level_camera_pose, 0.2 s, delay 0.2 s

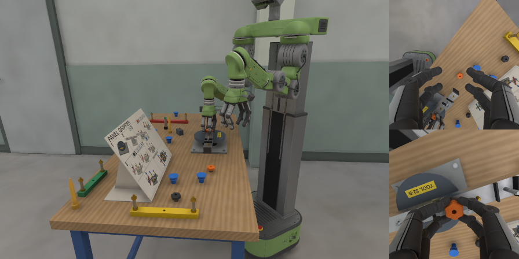R 71 454 1271, 0 100 0, -41 0 -91, 13, tips 19 -14 145, 18 14 145, -18 14 145, -18 -13 144. L 159 312 948, 0 100 0, -85 0 -53, 46, tips 18 31 146, 18 -31 146, -18 -31 146, -18 31 146. Base. Camera 572, -1 33 94, 100 2 0
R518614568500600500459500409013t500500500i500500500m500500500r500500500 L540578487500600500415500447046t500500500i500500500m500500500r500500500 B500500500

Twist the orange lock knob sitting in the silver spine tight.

R518613568500600500445500417000t499521489i500468481m501468481r500529483 Li500501500m500501500r500499500
